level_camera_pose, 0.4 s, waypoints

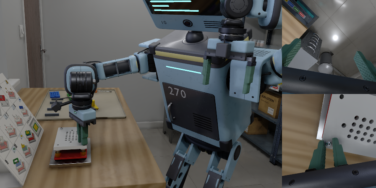R -185 405 841, 1 100 1, -62 0 78, 16. L 239 154 704, 0 100 0, 70 0 -72, 110. Base. Camera 491, 1 26 96, 100 -5 0
R454601460501600501438500578016 L560538426500600500570500428110 B500500500

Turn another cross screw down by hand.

R454601460501600500400501499016
